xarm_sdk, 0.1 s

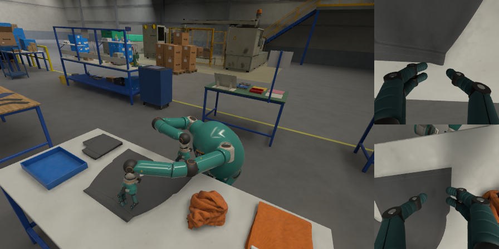R 341 109 100, 0 0 -100, -44 90 0, 36, tips 0 -27 145, 12 26 146, -12 26 146. L 734 233 89, 18 10 -98, -51 86 0, 36, tips 0 28 145, 12 -26 146, -12 -26 146. Base. Camera 801 935 909, -44 -78 -45, -88 48 5
right.set_servo_cartesian([340.7, 108.8, 100.1, -180.0, 0.2, -154.0])
right.set_gripper_position(245)
right.move_thumb(0.0, -27.4, 144.7)
right.move_index(11.5, 26.1, 145.9)
right.move_middle(-11.5, 26.1, 145.9)
left.set_servo_cartesian([733.6, 233.3, 89.5, -179.8, 12.0, -149.4])
left.set_gripper_position(244)
left.move_thumb(0.0, 27.5, 144.9)
left.move_index(11.5, -25.8, 145.9)
left.move_middle(-11.5, -25.8, 145.9)
base.move(0.0, 0.0, 0.0)

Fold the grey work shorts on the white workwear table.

right.set_servo_cartesian([333.0, 110.4, 90.2, -180.0, 0.2, -151.0])
right.set_gripper_position(278)
right.move_thumb(0.0, -29.7, 145.2)
right.move_index(11.5, 29.1, 146.1)
right.move_middle(-11.5, 29.1, 146.1)
left.set_servo_cartesian([736.4, 232.5, 80.5, -179.8, 12.0, -149.4])
left.set_gripper_position(280)
left.move_thumb(0.0, 29.7, 145.2)
left.move_index(11.5, -28.6, 146.2)
left.move_middle(-11.5, -28.6, 146.2)
